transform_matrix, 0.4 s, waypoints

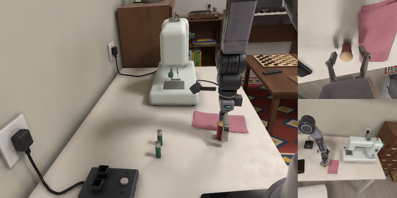R 417 23 782, -1 1 -100, 100 -4 -1, 62. Camera -118 137 1156, 88 15 -45, 14 -99 -7
matrix: 0.042 0.999 -0.007 0.417 0.999 -0.042 0.006 0.023 0.006 -0.007 -1.000 0.782; gripper: 0.062

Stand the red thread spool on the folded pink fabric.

matrix: 0.041 0.999 -0.008 0.417 0.999 -0.041 0.006 0.023 0.005 -0.008 -1.000 0.782; gripper: 0.022
